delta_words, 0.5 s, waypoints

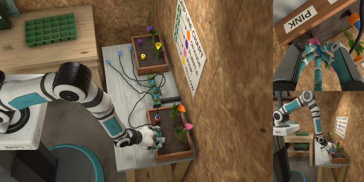R 90 1209 503, 70 67 25, 63 -74 22, 17, tips 0 -21 147, 19 -6 146, 9 11 143, -10 11 142, -19 -6 147. Base. Camera 1342, -2 84 54, 100 2 0

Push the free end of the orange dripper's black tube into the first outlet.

R left 66 up 69 away 11 cw 2 tipleft 2 open 34t500488500i513496500m511516503r490516505l487496500 B500500500
